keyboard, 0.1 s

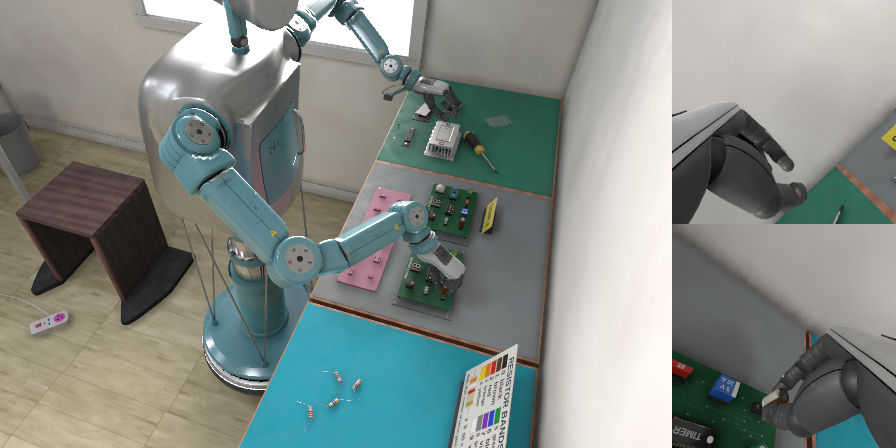R 254 980 743, 4 100 -2, 81 -4 -58, 3, tips 15 34 124, 16 59 126, 6 45 63. L 329 859 1277, 52 80 -30, -70 60 39, 7, tips 15 -31 124, 15 -63 125, 6 -44 74. Base. Camera 1020, 0 72 70, 100 0 0

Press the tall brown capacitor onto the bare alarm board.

R> x3
